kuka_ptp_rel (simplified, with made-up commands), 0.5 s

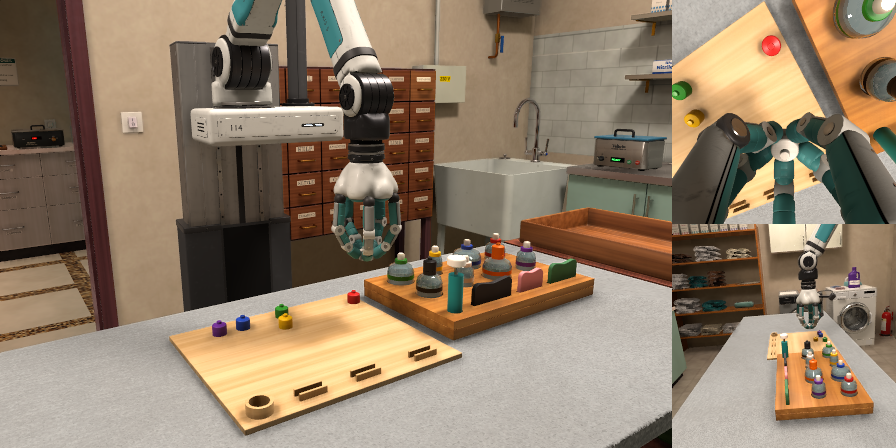R joints -6 42 105 -1 33 -7, 577 50 130, 0 -1 -100, 97 22 0, 19, tips 0 -15 146, 16 -5 146, 11 15 146, -11 15 147, -16 -5 146. Torso joints 857. Base. Camera 1358 -375 382, -88 42 -23, 43 90 -1

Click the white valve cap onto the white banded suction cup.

PTP_REL {A1 -12.44, A2 2.78, A3 -5.68, A4 -0.03, A5 2.92, A6 12.46}
GRIP(4.2)
SET_thumb({thumb_x 0.0, thumb_y 1.2, thumb_z -0.7})
SET_ring({ring_x 0.8, ring_y -0.5, ring_z -0.9})
